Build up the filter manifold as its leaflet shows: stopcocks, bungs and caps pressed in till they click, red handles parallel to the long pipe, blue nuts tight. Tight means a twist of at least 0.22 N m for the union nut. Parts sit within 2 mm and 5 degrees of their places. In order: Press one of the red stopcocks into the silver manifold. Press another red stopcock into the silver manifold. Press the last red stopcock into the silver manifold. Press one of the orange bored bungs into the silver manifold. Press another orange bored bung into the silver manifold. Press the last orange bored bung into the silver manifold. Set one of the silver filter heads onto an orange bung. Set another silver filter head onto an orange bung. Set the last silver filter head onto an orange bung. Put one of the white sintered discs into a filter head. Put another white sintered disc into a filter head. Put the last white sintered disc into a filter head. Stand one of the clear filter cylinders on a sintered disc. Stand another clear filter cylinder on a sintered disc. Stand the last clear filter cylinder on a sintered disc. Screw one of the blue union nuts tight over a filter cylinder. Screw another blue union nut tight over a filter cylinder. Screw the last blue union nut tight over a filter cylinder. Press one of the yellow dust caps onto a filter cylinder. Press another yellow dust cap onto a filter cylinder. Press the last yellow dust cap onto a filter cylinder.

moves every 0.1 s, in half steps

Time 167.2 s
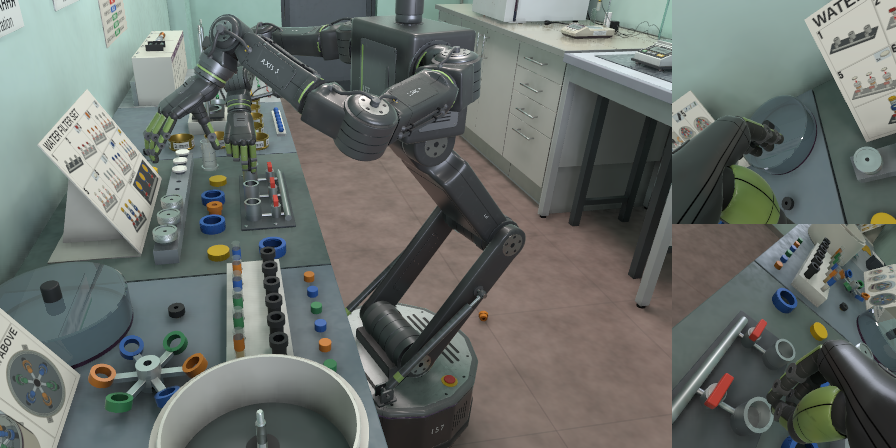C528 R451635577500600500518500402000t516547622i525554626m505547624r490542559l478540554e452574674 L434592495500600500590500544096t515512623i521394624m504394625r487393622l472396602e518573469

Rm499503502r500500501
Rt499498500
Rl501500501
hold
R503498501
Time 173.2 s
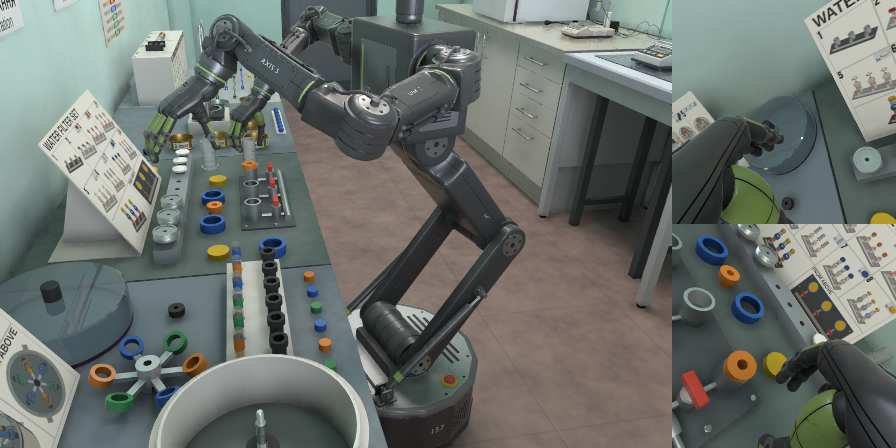C528 R445635619500600500424500435053t515513624i524581626m506581625r490540566l478539559e489566705 L434592496500600500590500544096t515512623i521394624m504394625r487393622l472396602e518573469

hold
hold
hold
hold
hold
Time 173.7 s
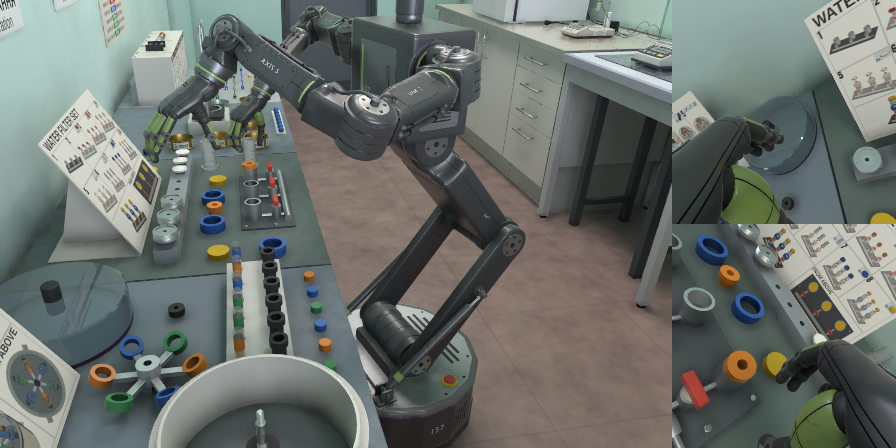C528 R445635619500600500424500435053t515513624i524581626m506581625r490540566l478539559e489566705 L434592496500600500590500544096t515512623i521394624m504394625r487393622l472396602e518573469

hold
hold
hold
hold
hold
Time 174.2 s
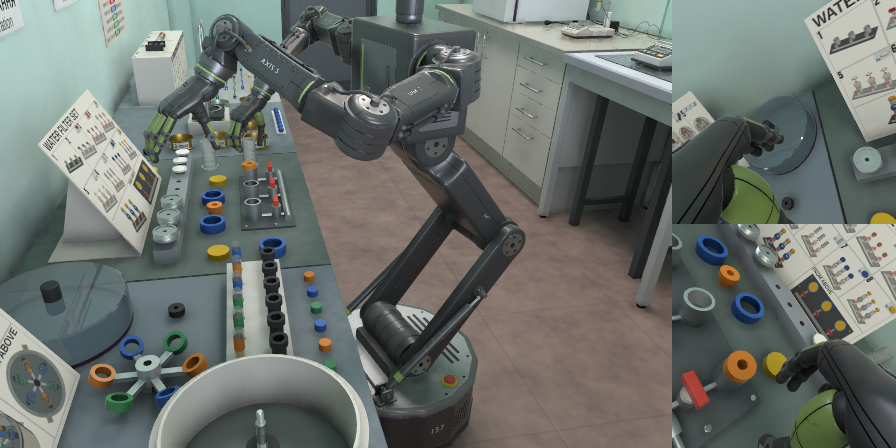C528 R445635619500600500424500435053t515513624i524581626m506581625r490540566l478539559e489566705 L434592496500600500590500544096t515512623i521394624m504394625r487393622l472396602e518573469

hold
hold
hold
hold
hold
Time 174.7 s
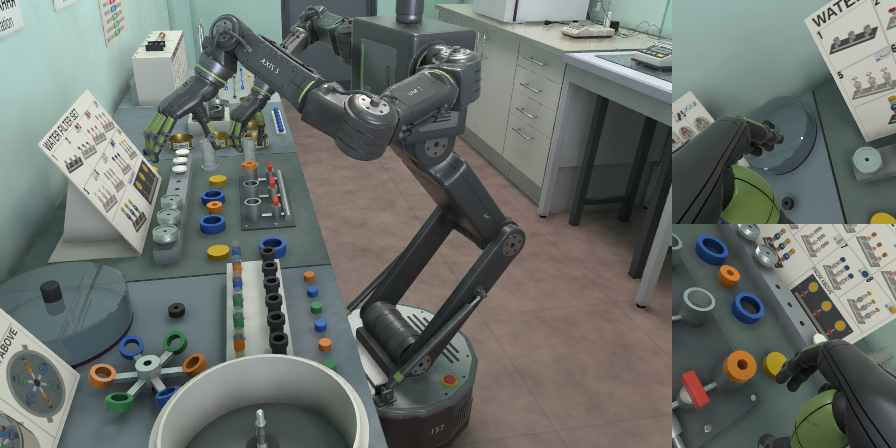C528 R445635619500600500424500435053t515513624i524581626m506581625r490540566l478539559e489566705 L434592496500600500590500544096t515512623i521394624m504394625r487393622l472396602e518573469

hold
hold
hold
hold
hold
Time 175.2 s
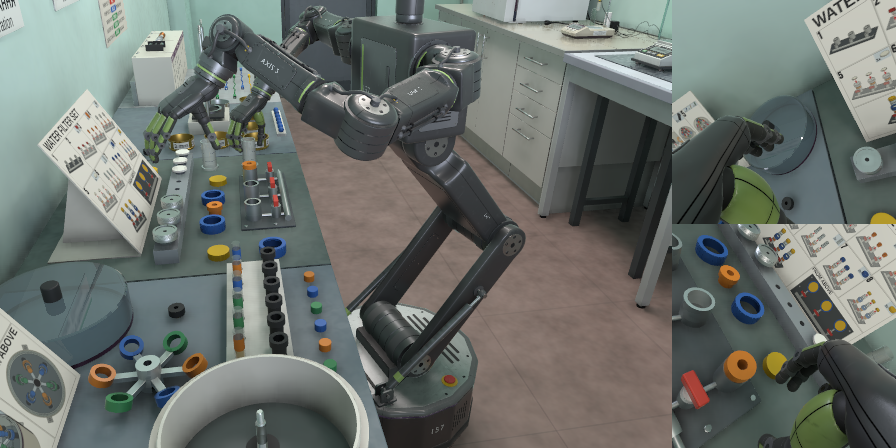C528 R445635619500600500424500435053t515513624i524581626m506581625r490540566l478539559e489566705 L434592496500600500590500544096t515512623i521394624m504394625r487393622l472396602e518573469

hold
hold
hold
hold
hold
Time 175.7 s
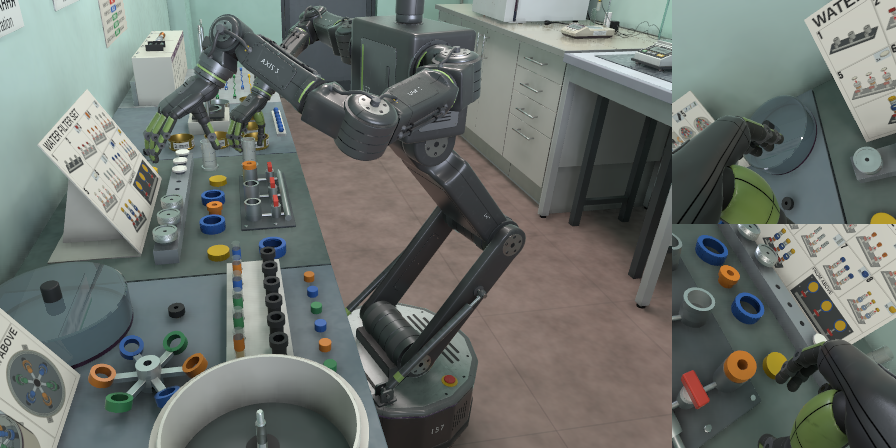C528 R445635619500600500424500435053t515513624i524581626m506581625r490540566l478539559e489566705 L434592496500600500590500544096t515512623i521394624m504394625r487393622l472396602e518573469

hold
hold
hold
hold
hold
